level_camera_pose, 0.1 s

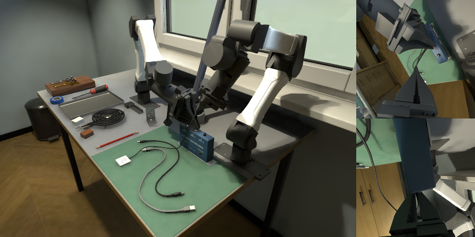R 57 405 662, 75 35 -56, 59 0 80, 7. L 58 314 619, -51 86 3, 85 51 -12, 0. Camera 513, 0 49 87, 100 1 0
R514601416575535444559500580007 L514578405449586503585551488000

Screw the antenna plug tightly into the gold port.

R514601416556535425581499559000 L514578405448586503585551487000
